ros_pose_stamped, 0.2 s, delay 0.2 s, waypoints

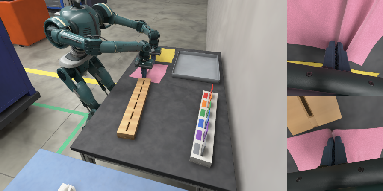R 530 -30 22, -1 0 -100, -99 -16 1, 2. L 500 180 18, 1 1 -100, -99 -16 -1, 3. Base. Camera 983 -934 654, -36 70 -62, 89 45 0
right_pose: {position: {x: 0.5300, y: -0.0299, z: 0.0225}, orientation: {x: 0.761, y: -0.648, z: -0.002, w: 0.003}}
right_gripper: {position: 0.0024}
left_pose: {position: {x: 0.4997, y: 0.1799, z: 0.0181}, orientation: {x: -0.761, y: 0.649, z: 0.000, w: 0.005}}
left_gripper: {position: 0.0034}
base: {forward: 0.0000, left: 0.0000, turn_left: 0.000}

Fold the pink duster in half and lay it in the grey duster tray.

right_pose: {position: {x: 0.5303, y: -0.0297, z: 0.0272}, orientation: {x: 0.761, y: -0.649, z: -0.002, w: 0.004}}
right_gripper: {position: 0.0000}
left_pose: {position: {x: 0.5000, y: 0.1808, z: 0.0251}, orientation: {x: -0.761, y: 0.649, z: -0.001, w: 0.007}}
left_gripper: {position: 0.0057}
base: {forward: 0.0000, left: -0.0002, turn_left: 0.000}
